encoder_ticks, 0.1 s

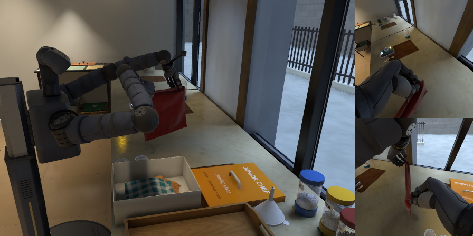R joints 108 45 -69 125 77 -82 110, 468 -55 329, 15 60 -79, 97 -25 0, 0, tips 15 43 126, 23 52 126, 4 49 127, -13 47 122, -28 48 109. L joints 115 -6 -93 38 70 -97 113, 708 17 330, 35 -22 -91, -41 -91 7, 0, tips 15 -33 123, 22 -46 124, 4 -44 124, -13 -47 122, -28 -48 110. Torso joints 561. Base. Camera -43 -1274 707, 46 81 -35, 87 -49 1
3275,2561,1262,3467,2922,1115,3303,0,15,43,126,23,52,126,4,49,127,-13,47,122,-28,48,109,3354,1982,993,2485,2846,946,3334,0,15,-33,123,22,-46,124,4,-44,124,-13,-47,122,-28,-48,110,561,0,0,2048

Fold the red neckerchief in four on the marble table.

3275,2562,1262,3468,2922,1116,3303,0,16,62,119,20,39,121,4,43,124,-13,48,122,-28,48,109,3354,1982,993,2484,2845,946,3334,0,16,-43,120,20,-39,121,4,-43,123,-13,-47,122,-28,-48,110,561,0,0,2048
